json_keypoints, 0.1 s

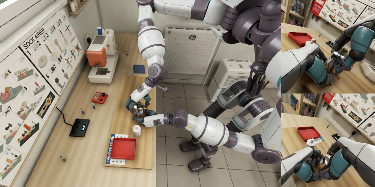R 568 -91 103, 0 0 -100, 99 16 0, 70, tips 22 14 153, 30 104 154, 6 105 154. L 564 -85 40, 39 -80 -46, -90 -44 0, 32, tips 23 -23 153, 21 -95 154, 8 -56 79. Camera 701 465 850, -17 -66 -74, -97 23 1
{"right": {"points": [568.5, -90.8, 222.7, 523.9, -98.3, 102.8, 612.7, -84.0, 102.6], "thumb": [22.2, 13.8, 153.2], "index": [29.7, 103.8, 153.9], "middle": [5.6, 104.6, 154.3]}, "left": {"points": [517.7, 10.0, 95.8, 540.7, -96.9, 39.9, 587.7, -74.1, 40.2], "thumb": [23.2, -22.5, 153.1], "index": [21.3, -94.6, 154.4], "middle": [8.4, -55.8, 78.8]}}

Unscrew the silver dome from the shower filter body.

{"right": {"points": [568.3, -90.6, 221.6, 524.5, -91.6, 101.7, 611.5, -90.2, 101.5], "thumb": [21.6, 13.9, 153.2], "index": [29.9, 101.7, 154.5], "middle": [5.6, 102.4, 154.6]}, "left": {"points": [517.5, 10.3, 96.9, 547.2, -93.5, 41.3, 581.0, -77.1, 41.5], "thumb": [26.8, -57.6, 143.7], "index": [25.3, -64.1, 147.3], "middle": [8.4, -55.0, 79.4]}}
